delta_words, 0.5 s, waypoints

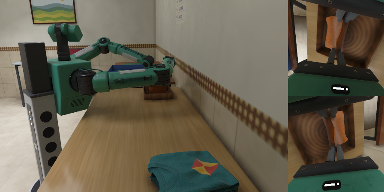R 147 401 1630, -12 90 43, -3 -43 90, 8. L 46 403 1628, 9 90 42, 4 41 -91, 9. Base. Camera 497, -1 29 96, 100 2 0

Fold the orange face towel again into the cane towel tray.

R right 1 down 22 near 25 tipaway 0 close 3 L right 1 down 23 near 24 tipaway 0 close 4 B500500500
